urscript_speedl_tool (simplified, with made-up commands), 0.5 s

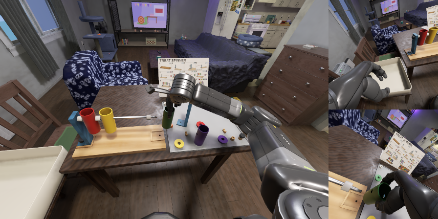R 37 384 417, -7 100 0, 3 0 100, 45, tips 15 16 124, 24 76 125, 6 76 125, -10 42 56, -22 41 51. L -587 304 -23, 32 94 13, 37 0 -93, 26, tips 15 -26 124, 24 -67 126, 6 -67 126, -10 -41 66, -21 -39 60. Base. Head -21 37. Camera 579, 2 67 75, 100 -4 0

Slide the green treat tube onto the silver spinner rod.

right: speedl(in_tool([0.015, -0.018, 0.000, 0.01, 0.01, 0.02]), a=5)
right: rq_move(175)
right: set_thumb([0.000, 0.000, 0.000])
right: set_index([0.000, 0.000, 0.000])
right: set_middle([0.000, 0.000, 0.000])
right: set_ring([0.000, 0.000, 0.000])
right: set_little([0.000, 0.000, 0.000])
left: speedl(in_tool([0.000, 0.000, 0.000, 0.00, 0.00, 0.00]), a=5)
left: rq_move(186)
left: set_thumb([0.000, 0.000, 0.000])
left: set_index([0.000, 0.000, 0.000])
left: set_middle([0.000, 0.000, 0.000])
left: set_ring([0.000, 0.000, 0.000])
left: set_little([0.000, 0.000, 0.000])
set_base([0.000, 0.000, 0.000])
set_head([0.00, 0.00])
